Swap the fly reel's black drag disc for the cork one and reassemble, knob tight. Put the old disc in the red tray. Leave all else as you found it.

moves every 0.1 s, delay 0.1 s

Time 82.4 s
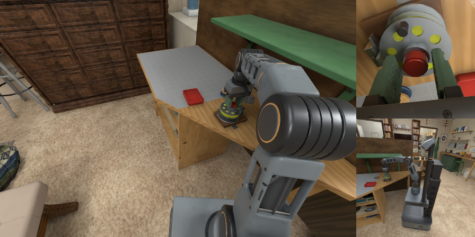C546 R561601371500600500402500479040e548541288

hold
hold
hold
hold
hold
hold
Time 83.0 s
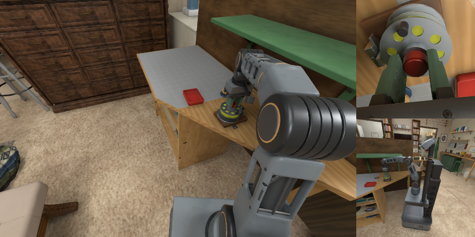C546 R561601371500600500402500479029e548541288

R500499500500487500500
R500499500500468500500
R500499500500457500500
R500499500500454500500
R500499500500452500500
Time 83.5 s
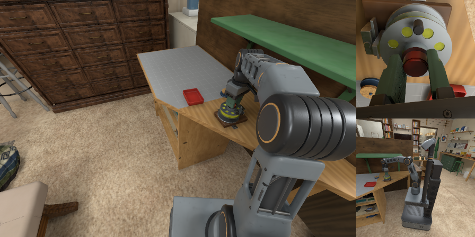C546 R561601371500600500429500430029e548541288

R500498500499452500500
R500498500499452500500
R500498500500453500500
R500498500500453500500
R500498500499453500500
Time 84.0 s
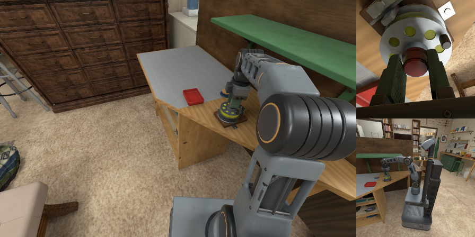C546 R561601371500600500510500400029e548541288

R500497500499452500500
R500497500500452500500
R500497500500453500500
R500500500499453500500
R500501500499465500500
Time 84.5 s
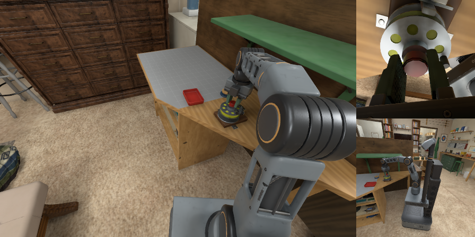C546 R561600371500600500584500445029e548541288

R500500499500484500500
R500500499
hold
hold
R499495501
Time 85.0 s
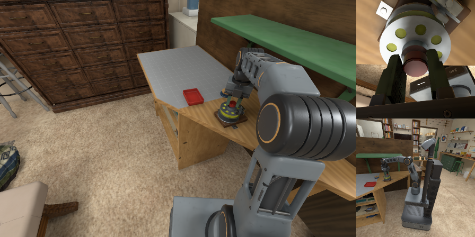C546 R561600371500600500591500458029e548541288

R499488502
R495488511500498500500
R488493523500496500500
R482500535500495500500
R480505541500495500500
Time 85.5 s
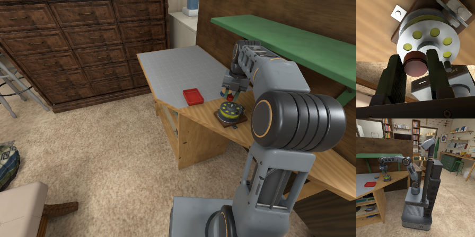C546 R557596378500600500592500461029e547542293

R482508538500495501500
R488507529
R494508520501498500500
R498514515
R499526514
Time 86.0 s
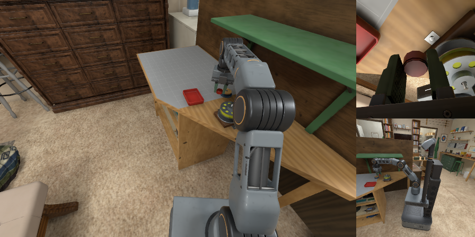C546 R550601395500600500595500467029e546554311

R499537515
R498540514500499500500
R498536510
R499527505
R499518502
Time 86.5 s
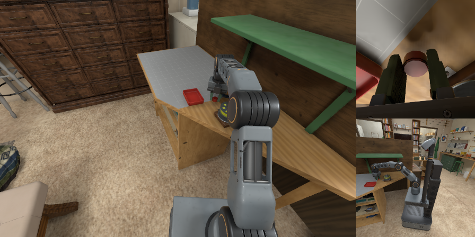C546 R550620401500600500595500468029e546560317

R500509500
hold
hold
R500501500500500500515
hold
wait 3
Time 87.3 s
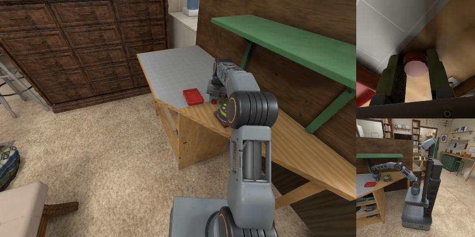C546 R549622401500600500595500468036e546560318

hold
hold
hold
R502490498501501499507
R503479496504502496500
R506466490511504492500
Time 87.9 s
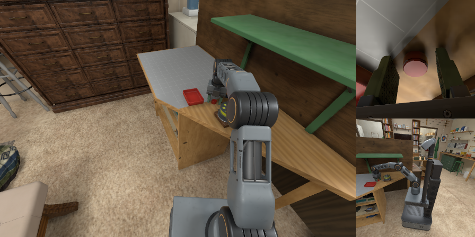C546 R550619401501600502594499467051e545558315

R509460484516505489500
R511459479520505488500
R512465477521503489500
R512472473520502492500
R513480471519502494500
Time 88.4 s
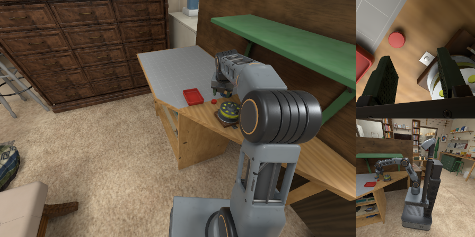C546 R555600391521592533591494459051e544540288

R514490470518501494500
R513496469516501495500
R510498474512501498500
R507499482508500499500
R504501491
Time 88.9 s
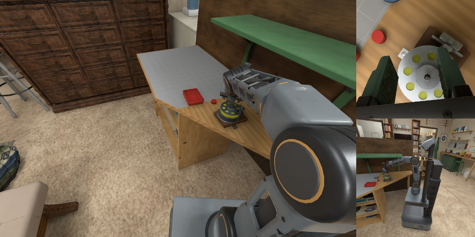C546 R562596376528577558590500456051e544536265

hold
R500500500
hold
R500501500
R500509501
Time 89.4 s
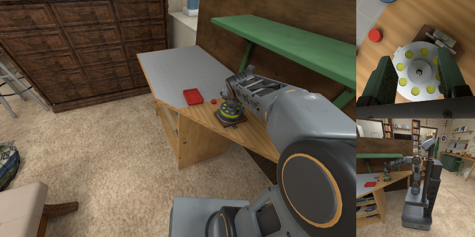C546 R562596374529576559590500456051e544536264

R500516501
R500517501
R500514500
R500509500
hold
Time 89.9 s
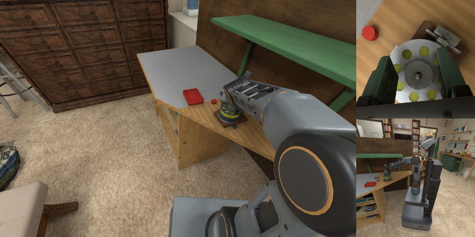C546 R562603374529576559590500456051e544536266

hold
R500500499500500500473
hold
R500499500
hold
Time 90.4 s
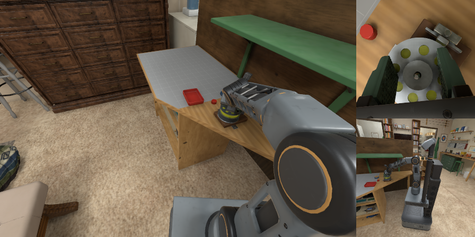C546 R562603374529576559590500456051e544536266

hold
hold
hold
hold
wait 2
R500491500
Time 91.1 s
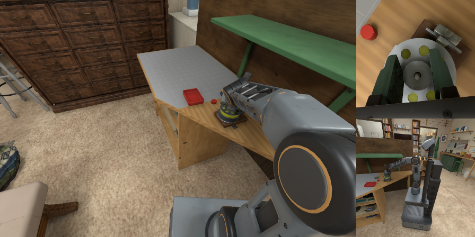C546 R562603374529576559590500456034e544536266

R500482500
R500475500
R501472500
R504474496500502500500
R510479490500503500500
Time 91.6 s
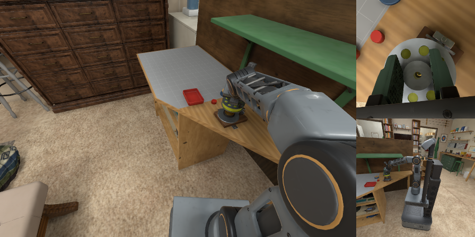C546 R563591373529576558589500455034e543536262

R521487479501506500500
R532497470500510500500
R536508471500511500500
R536518478500511499500
R535528488500510499500
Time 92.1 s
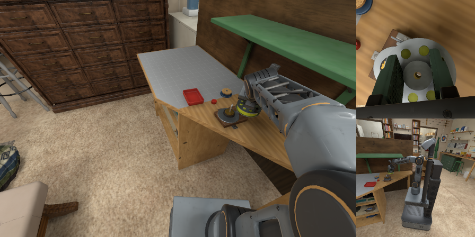C546 R579592361538575554581500441034e542536254

R534534494499510500500
R537533491499510500500
R540530485500511500500
R534528484500510500500
R524527488500507500500
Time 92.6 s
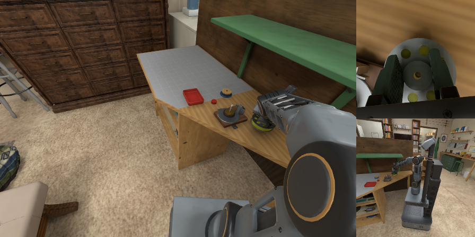C546 R598608355547576545569500427034e544536262

R512521494500504500500
R503514498
R499507500
hold
hold
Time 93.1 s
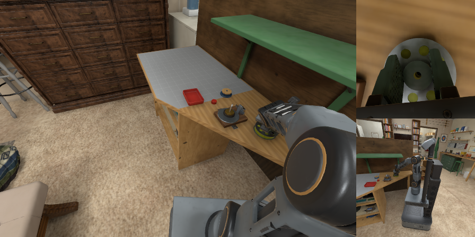C546 R601615353549576543566500425034e545536265

R500500500
R500500500500500500517
hold
hold
hold
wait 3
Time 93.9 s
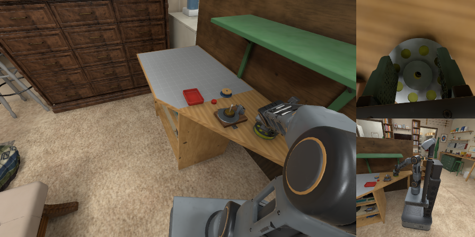C546 R601615353549576543566500425051e546536265

hold
R498492501
R494483503500499499500
R485474508501497499500
R475470514501496499500
R468469518501496499500
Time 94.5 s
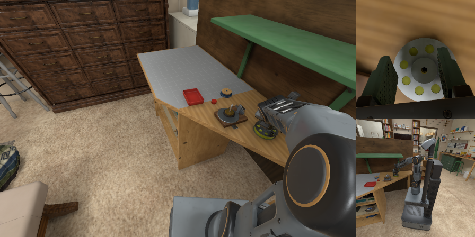C546 R596607356549575545568500427051e543536261

R464472520501495500500
R460478522501494500500
R457485523501494499500
R457494523501494499500
R460500522501493500500
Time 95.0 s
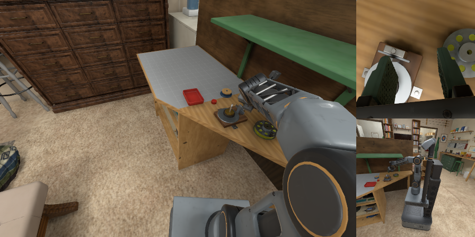C546 R575595367545573551575500434051e543536262

R469504517500495500500
R479504511500497500500
R490503506
R497501502
R500500500500499500500
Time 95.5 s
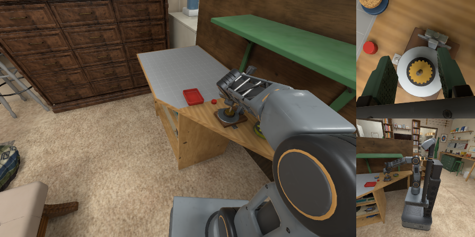C546 R563596374542573554579500439051e543536266

hold
hold
R500510500
R500521500
R500528501
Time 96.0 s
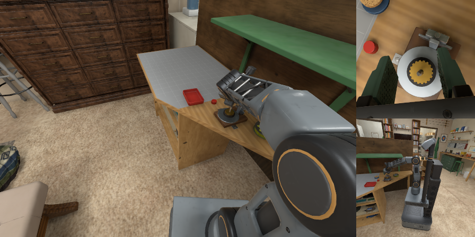C546 R563599374542573554579500439051e543536267

R501528500
R501523500
R500516500
hold
R500502500
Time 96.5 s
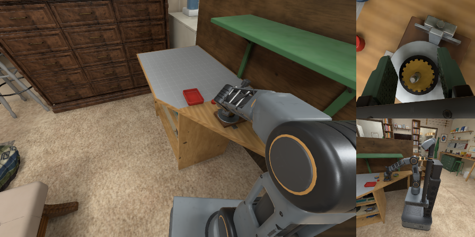C546 R563611374542573554579500439051e543536271

R500500500
R500500500500500500478
hold
hold
hold
hold
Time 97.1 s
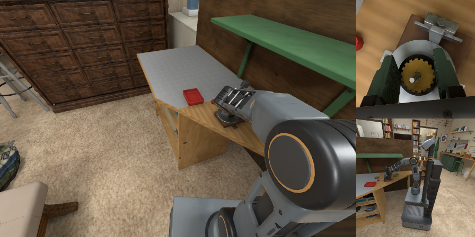C546 R563611374542573554579500439041e543536271

hold
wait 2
R500490500
R500480500
R500474500
R501472500
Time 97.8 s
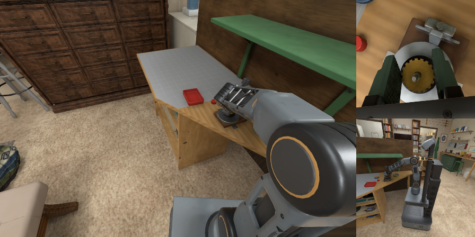C546 R563605374542573554579500439040e543536269

R503472501500501500500
R508475502500502500500
R522486507500505500500
R537499511500508500500
R545513515500510500500
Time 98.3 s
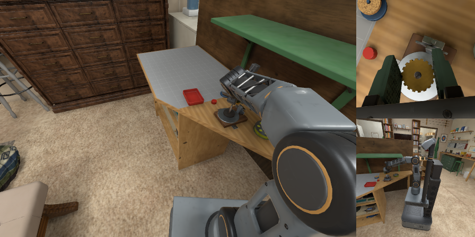C546 R570594376544573552576500435040e544536270

R548521515501510499500
R548525514501509499500
R547527514500509500500
R546528514500509500500
R545529514500508499500
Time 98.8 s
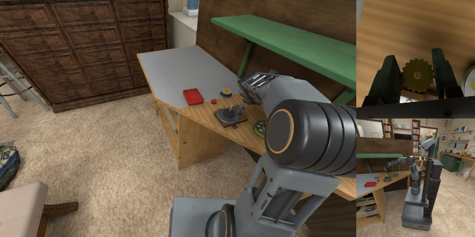C546 R595606384552573543563500423040e551541287

R537529512501506499500
R527528508501504500500
R514522504500502500500
R504516501
R499508500
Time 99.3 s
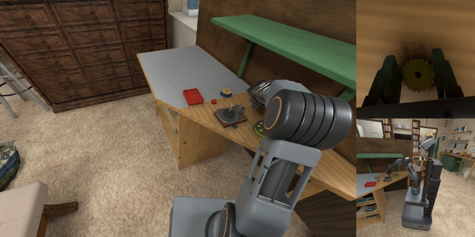C546 R610620388556573539557500418040e557546298

hold
hold
R500502500500500500512
hold
hold
hold
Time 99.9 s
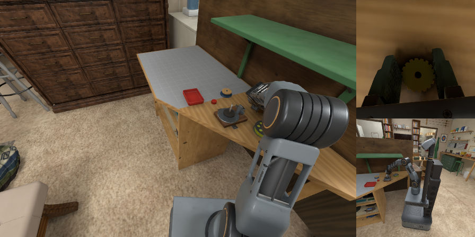C546 R610621388557573539557500418045e557546298

R499501501
hold
hold
hold
R496492500500499500510
R491483498500498500500
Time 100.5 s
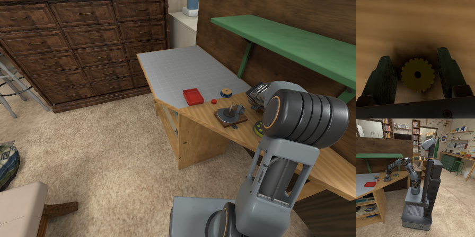C546 R610621388556573539557500418052e557546298

R478474493500497500500
R465472489500495500500
R457472486500493500500
R454476486500492501500
R452479485500491501500
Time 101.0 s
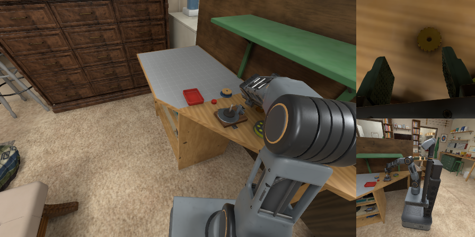C546 R591606382552573545566500424062e548539283

R450481485500490500500
R451483485499490500500
R453486486499490500500
R463489489500492500500
R475492492500494501500
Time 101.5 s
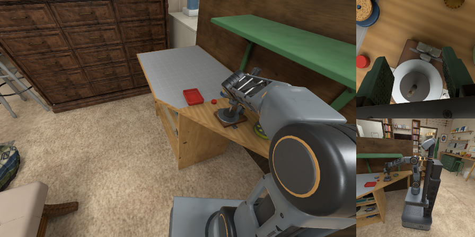C546 R566597375544572553578500437062e544536268

R487496497
hold
hold
hold
R500507500
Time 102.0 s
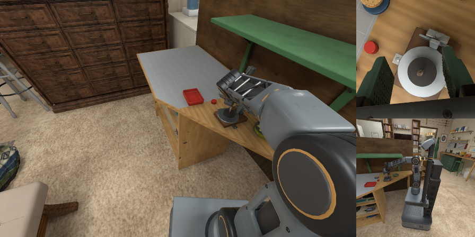C546 R563596374541573554579500439062e543536266

R500515500
R500522500
R500525500
R500525500
R500523500
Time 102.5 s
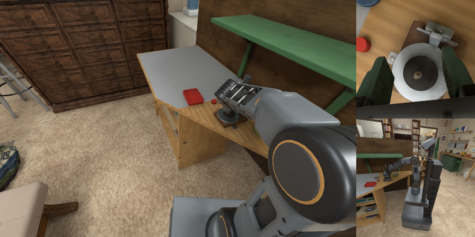C546 R563607374541573554579500439062e543536270

R500517500
R500512500
hold
R500501500
R500500500
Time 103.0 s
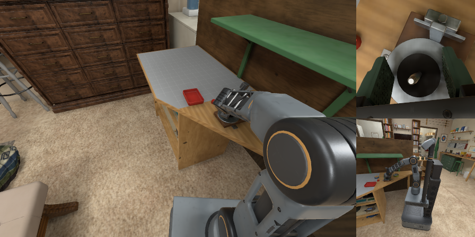C546 R563613374541573554579500439062e543536272

R500500500500500500481
hold
hold
hold
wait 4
R500492500
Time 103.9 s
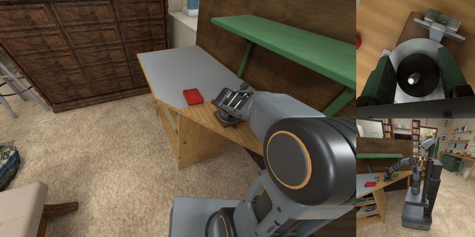C546 R563613374541573554579500439053e543536272

R500482500
R500476500
R500474500
R500473500
R499474501
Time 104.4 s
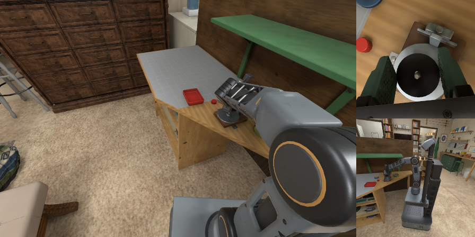C546 R563602374541573555579501439053e543536268

R494478507499501500500
R486485514499503501500
R477497523499506502500
R469507529498508502500
R465514533498510501500
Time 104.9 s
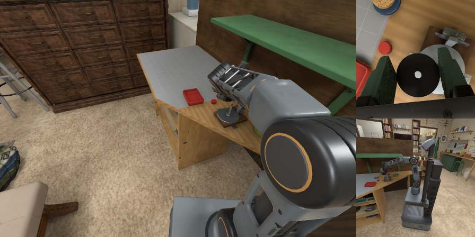C546 R555595381543575550575501434053e542536273

R466517533499511500500
R467519532500512500500
R467520531500512499500
R467519530501513498500
R469517529501513498500
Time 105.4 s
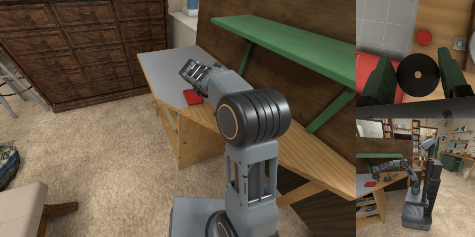C546 R537604398554575538559499419053e533546298

R473515526502511499500
R477513523502510499500
R484509516502507499500
R490506510501504499500
R496501505501502500500
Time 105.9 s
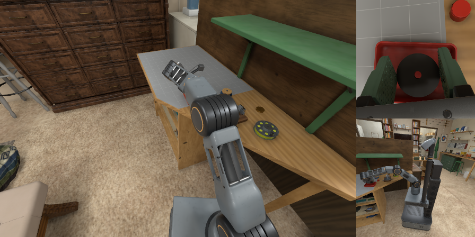C546 R524611411562573529542500409053e522564318

hold
R500500500
hold
R500501500
R501505501
R503511503500501500500
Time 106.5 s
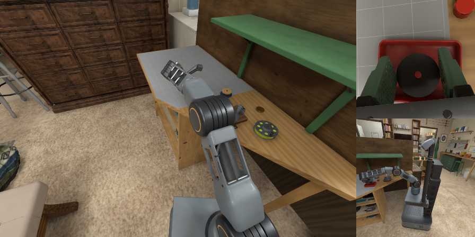C546 R523612411562573529542500409053e522565318

R502516502
R501516501
R500513500
R500509500
R500505499
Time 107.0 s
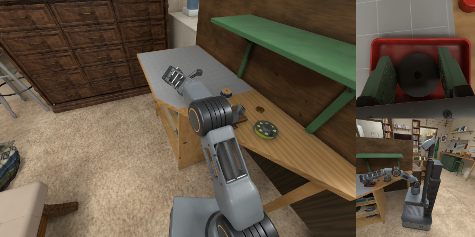C546 R524619412562573528541500409053e522567320

hold
hold
hold
R500500500499500500510
R500500500499500500507
hold
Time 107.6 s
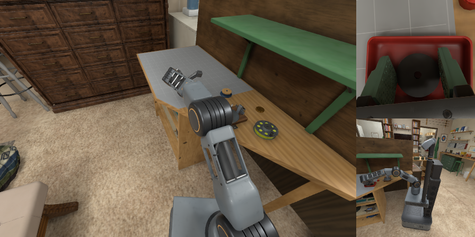C546 R524620412562573528541500409053e522567320

hold
hold
hold
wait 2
R503492501500499499508
R509483502500497499500
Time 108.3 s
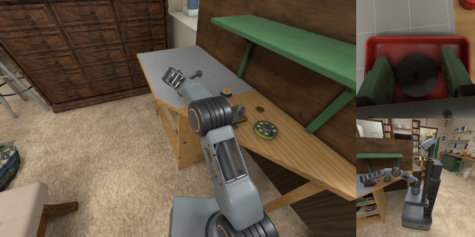C546 R525619412562573528541500409060e522567320

R522477504500492499500
R535478507500487499500
R544484509500485499500
R549491509501485499500
R551496509501486499500
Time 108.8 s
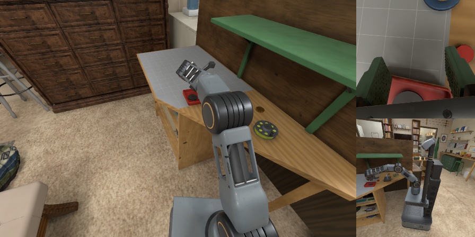C546 R544609416556572542561499420068e532557314

R551497509502486498500
R549499509503486498500
R547499508503488498500
R537499507502491498500
R525500505502494499500
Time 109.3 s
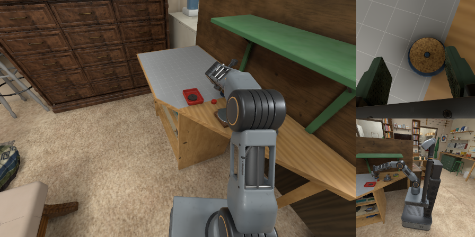C546 R569609420547568556577500436068e544553311

R512500502
hold
hold
hold
hold
R501508503500500500495
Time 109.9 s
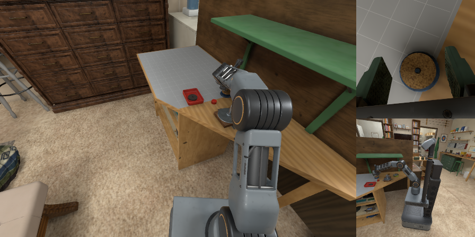C546 R572609421546567558579500438068e545553310

R502517506
R502519505
R501515502
R500509500
hold
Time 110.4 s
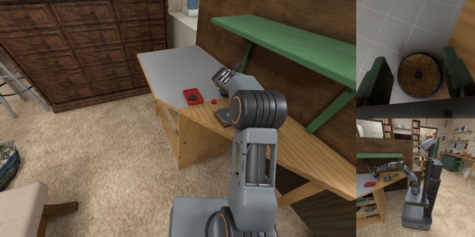C546 R572616423546567558579500438063e546556314

hold
R500499500500500500479
hold
hold
hold
hold
